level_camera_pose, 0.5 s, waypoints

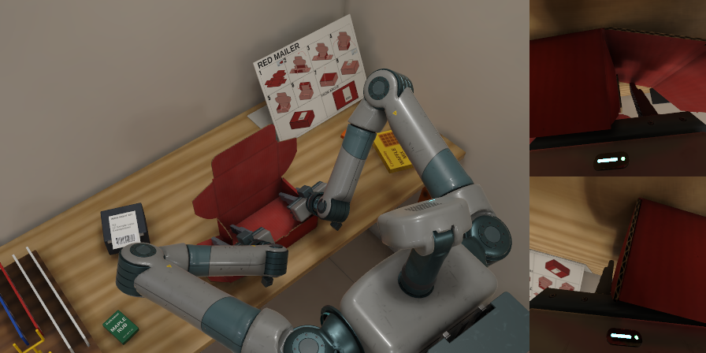R 70 1386 1073, -45 61 66, -76 13 -64, 19. L -113 1379 915, -53 54 65, -77 0 -63, 56. Base. Camera 1413, 0 77 64, 100 0 0
R517846518455561566424513436019 L472845479447554565423500437056 B500500500

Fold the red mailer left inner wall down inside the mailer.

R516851520452552571423515438017 L472827471464582543423499436056
